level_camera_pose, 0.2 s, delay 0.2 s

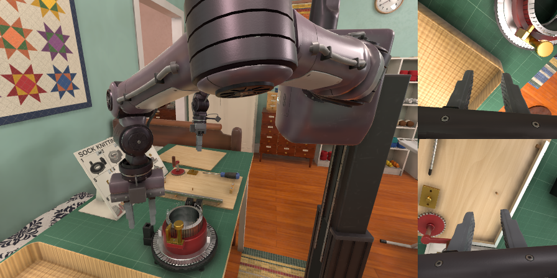R -47 363 952, -4 97 -22, 17 -21 -96, 34. L -157 342 416, 0 100 0, 97 0 26, 36. Base. Camera 560, 0 32 95, 100 0 0
R488591488496597478517479404034 L461586354500600500597500526036 B500500500

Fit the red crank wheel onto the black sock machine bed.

R481592497494595470464470412034
